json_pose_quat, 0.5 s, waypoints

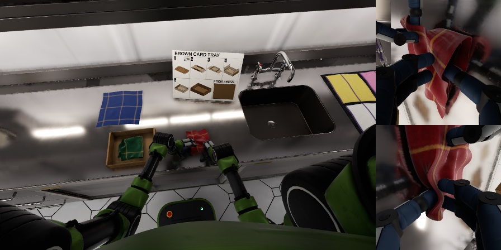R 435 -167 39, 72 18 -67, 64 21 74, 0, tips 0 -7 144, 12 8 146, -12 7 145. L 450 -86 36, 19 -80 -57, -18 54 -82, 10, tips 0 13 146, 12 -13 147, -12 -14 146. Base. Camera 97 -10 928, 48 -7 -88, -15 -99 0
{"right": {"position": [0.435, -0.167, 0.039], "rotation": [0.259, 0.545, 0.732, 0.315], "gripper": 0.000, "thumb": [0.000, -0.007, 0.144], "index": [0.012, 0.008, 0.146], "middle": [-0.012, 0.007, 0.145]}, "left": {"position": [0.450, -0.086, 0.036], "rotation": [0.044, -0.123, 0.878, -0.461], "gripper": 0.010, "thumb": [0.000, 0.013, 0.146], "index": [0.012, -0.013, 0.147], "middle": [-0.012, -0.014, 0.146]}, "base": [0.000, 0.000, 0.000]}

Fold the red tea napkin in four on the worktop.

{"right": {"thumb": [0.000, -0.004, 0.142], "index": [0.012, 0.005, 0.145], "middle": [-0.012, 0.004, 0.144]}, "left": {"position": [0.451, -0.090, 0.035], "gripper": 0.000, "thumb": [0.000, 0.001, 0.146], "index": [0.012, -0.001, 0.147], "middle": [-0.012, -0.003, 0.146]}}
